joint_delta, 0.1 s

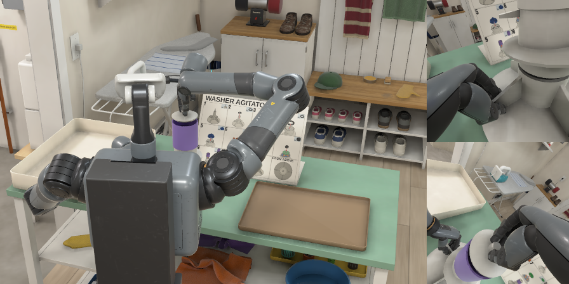R joints 119 66 -94 116 88 -60 64, 572 -37 340, 0 2 -100, 96 27 1, 13, tips 16 30 124, 25 59 126, 6 60 125, -14 43 56. L joints 31 38 -39 102 53 -54 37, 597 39 39, -16 -44 -88, -94 34 0, 0, tips 17 -38 123, 24 -54 124, 6 -54 124, -13 -54 120. Torso joints 611. Base. Camera -1220 -272 1161, 88 7 -46, 8 -100 1

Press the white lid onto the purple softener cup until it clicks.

R490505497509487514512488t505527490i499483493m500490496r500499500 L500499499497500500499500t506463480i498526486m500512493r500504499 B500500500
